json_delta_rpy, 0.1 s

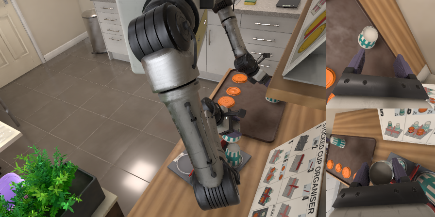R 213 20 194, 65 30 -70, 14 -95 -27, 55. L 350 407 144, 68 14 -72, 45 -85 26, 72. Base. Camera 190 -671 896, -27 71 -65, 96 26 -11

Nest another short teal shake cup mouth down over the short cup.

{"right": {"position": {"x": 2.1, "y": -3.6, "z": -2.2}, "rotation": {"roll": -3.4, "pitch": -1.0, "yaw": 0.7}, "grip": 0.58}, "left": {"position": {"x": 12.3, "y": 13.2, "z": -4.3}, "rotation": {"roll": 3.6, "pitch": 0.6, "yaw": 0.7}}}
